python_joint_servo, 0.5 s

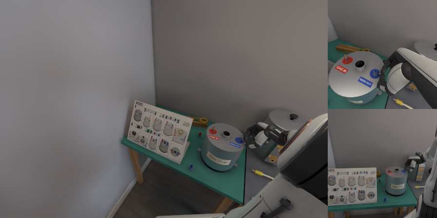R joints 58 5 121 43 55 -78, 464 -299 211, 18 39 -90, 91 -41 1, 0, tips 25 53 154, 26 76 157, 10 63 92, -14 60 82, -31 59 75. Torso joints 467. Base. Camera 27 152 787, 79 -3 -61, -4 -100 0
arm.servo_j([1.008, 0.091, 2.105, 0.747, 0.967, -1.363])
arm.gripper.move(0.000)
arm.move_thumb(0.025, 0.053, 0.154)
arm.move_index(0.026, 0.076, 0.157)
arm.move_middle(0.010, 0.063, 0.092)
arm.move_ring(-0.014, 0.060, 0.082)
arm.move_little(-0.031, 0.059, 0.075)
torso.move(0.467)
base.move(0.000, 0.000, 0.000)

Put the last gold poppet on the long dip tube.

arm.servo_j([1.002, 0.079, 2.105, 0.738, 0.971, -1.346])
arm.move_thumb(0.025, 0.055, 0.154)
arm.move_index(0.026, 0.074, 0.156)
arm.move_middle(0.010, 0.062, 0.095)
arm.move_ring(-0.014, 0.059, 0.084)
arm.move_little(-0.030, 0.057, 0.077)
